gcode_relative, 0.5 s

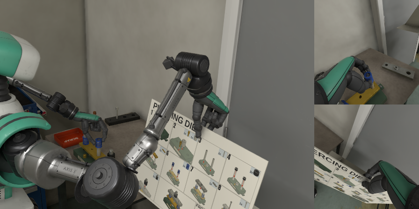R 443 -439 403, -18 -1 -98, 98 2 -18, 0, tips 16 39 124, 25 50 126, 7 51 124, -10 43 56, -22 42 51. L 420 110 120, 10 -44 -89, -94 26 -23, 20, tips 14 -28 124, 24 -65 125, 6 -62 125, -10 -43 56, -22 -42 51. Base. Camera -213 -1112 907, 55 73 -42, 81 -58 4

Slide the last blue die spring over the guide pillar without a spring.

T2 G91 G1 X-0.6 Y1.2 Z-36.1 A-0.1 B-0.4 C0.5 S5.5
